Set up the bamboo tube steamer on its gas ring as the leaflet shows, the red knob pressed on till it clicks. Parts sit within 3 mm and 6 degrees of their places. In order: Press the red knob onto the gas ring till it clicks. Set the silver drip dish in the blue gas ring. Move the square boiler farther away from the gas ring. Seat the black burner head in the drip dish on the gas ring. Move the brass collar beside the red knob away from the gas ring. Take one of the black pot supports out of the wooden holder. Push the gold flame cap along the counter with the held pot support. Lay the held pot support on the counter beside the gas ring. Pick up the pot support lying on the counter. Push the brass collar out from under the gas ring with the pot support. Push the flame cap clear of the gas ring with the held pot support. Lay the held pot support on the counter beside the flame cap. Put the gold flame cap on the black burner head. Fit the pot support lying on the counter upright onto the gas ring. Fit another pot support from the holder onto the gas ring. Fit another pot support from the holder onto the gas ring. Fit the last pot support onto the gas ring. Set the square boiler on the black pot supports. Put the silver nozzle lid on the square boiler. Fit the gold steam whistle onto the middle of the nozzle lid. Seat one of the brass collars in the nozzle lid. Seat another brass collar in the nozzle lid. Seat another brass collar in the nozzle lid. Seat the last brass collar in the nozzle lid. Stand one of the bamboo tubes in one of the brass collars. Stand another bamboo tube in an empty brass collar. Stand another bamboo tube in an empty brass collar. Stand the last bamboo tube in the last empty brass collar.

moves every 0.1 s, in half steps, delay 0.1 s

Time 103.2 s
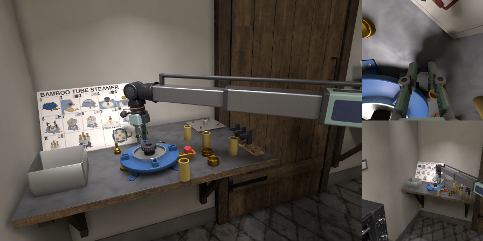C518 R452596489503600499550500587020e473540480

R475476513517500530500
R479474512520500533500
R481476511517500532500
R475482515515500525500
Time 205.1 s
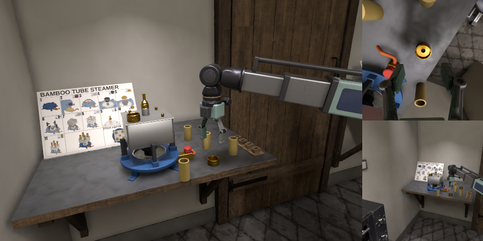C518 R525583446500600500572500431066e548531438

R503542501
R500520500
hold
hold
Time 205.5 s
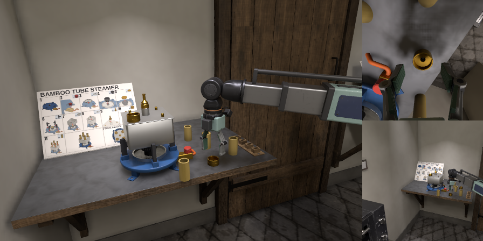C518 R525591447500600500572500431066e548536438

hold
R500514500
R499528498
R501540497
R500542500
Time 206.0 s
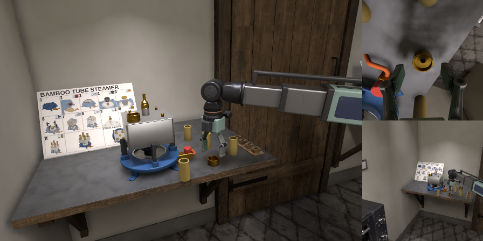C518 R525594446500600500572500431066e548539438

R500536500
R500528500
R500516500
hold
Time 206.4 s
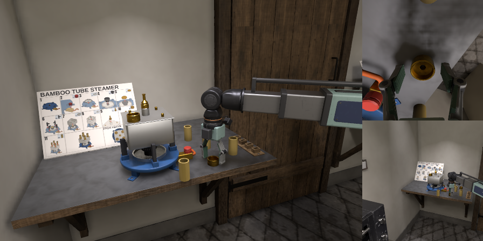C518 R525599446500600500572500431066e548543438

hold
R500500500499500498460
R500500500499500498460
R500500500500500500460
